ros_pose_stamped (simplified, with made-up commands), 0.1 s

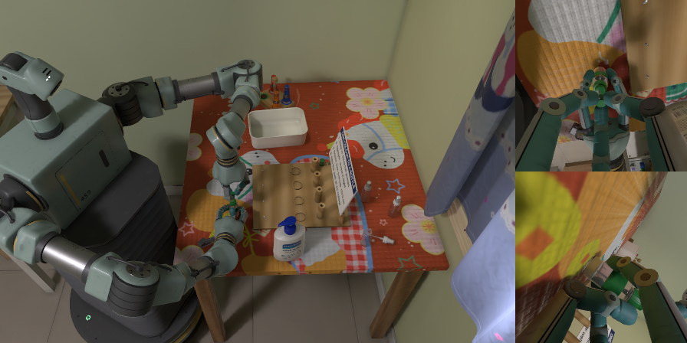R 386 213 22, -36 84 -40, -14 38 92, 28, tips 0 29 103, 18 7 152, -17 5 151. L 385 219 114, 1 0 -100, 69 73 0, 7, tips 0 12 146, 11 -6 146, -9 -5 146. Base. Camera 828 -375 1102, -32 55 -77, 88 48 -3
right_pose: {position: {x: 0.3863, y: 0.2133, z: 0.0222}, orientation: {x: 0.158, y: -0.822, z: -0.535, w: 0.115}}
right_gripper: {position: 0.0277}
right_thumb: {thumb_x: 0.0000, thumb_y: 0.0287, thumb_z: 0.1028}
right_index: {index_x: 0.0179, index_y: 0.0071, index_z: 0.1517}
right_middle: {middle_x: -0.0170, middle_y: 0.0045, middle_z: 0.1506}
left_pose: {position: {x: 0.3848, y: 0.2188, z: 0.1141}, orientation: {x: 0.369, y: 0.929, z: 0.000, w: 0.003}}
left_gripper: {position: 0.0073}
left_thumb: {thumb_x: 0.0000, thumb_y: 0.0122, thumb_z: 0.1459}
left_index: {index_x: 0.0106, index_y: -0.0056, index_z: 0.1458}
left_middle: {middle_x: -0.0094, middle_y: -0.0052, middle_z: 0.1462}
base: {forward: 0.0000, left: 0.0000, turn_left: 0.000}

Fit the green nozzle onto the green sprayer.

right_pose: {position: {x: 0.3863, y: 0.2132, z: 0.0217}, orientation: {x: 0.157, y: -0.822, z: -0.535, w: 0.115}}
right_gripper: {position: 0.0127}
right_thumb: {thumb_x: 0.0000, thumb_y: 0.0283, thumb_z: 0.1023}
right_index: {index_x: 0.0006, index_y: 0.0015, index_z: 0.1446}
right_middle: {middle_x: -0.0011, middle_y: 0.0017, middle_z: 0.1450}
left_pose: {position: {x: 0.3850, y: 0.2188, z: 0.1141}, orientation: {x: 0.369, y: 0.929, z: -0.001, w: 0.002}}
left_gripper: {position: 0.0000}
left_thumb: {thumb_x: 0.0000, thumb_y: 0.0052, thumb_z: 0.1421}
left_index: {index_x: 0.0009, index_y: -0.0004, index_z: 0.1401}
left_middle: {middle_x: 0.0002, middle_y: 0.0001, middle_z: 0.1405}
base: {forward: 0.0001, left: 0.0000, turn_left: 0.000}
